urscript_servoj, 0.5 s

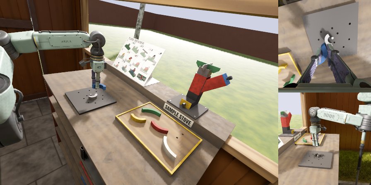R joints -69 102 78 106 -105 -98 -8, 680 117 119, 0 0 -100, 51 86 0, 15. Torso joints 608. Base. Camera 191 -364 494, 79 34 -50, 48 -86 17
servoj([-1.2038, 1.7845, 1.3682, 1.8493, -1.8328, -1.7073, -0.1440])
rq_move(224)
set_torso([0.608])
set_base([0.000, 0.000, 0.0000])

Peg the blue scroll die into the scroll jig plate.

servoj([-1.3290, 1.7548, 1.4354, 1.8185, -1.7832, -1.6615, -0.3078])
rq_move(255)
